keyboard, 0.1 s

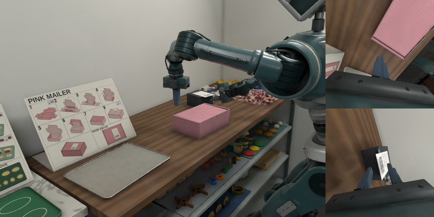R 263 481 1628, -69 33 64, -20 -94 28, 43. L 47 399 1259, 0 100 0, 90 0 -43, 0. Base. Camera 1340, -1 32 95, 100 4 0

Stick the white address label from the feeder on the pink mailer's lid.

R> x40
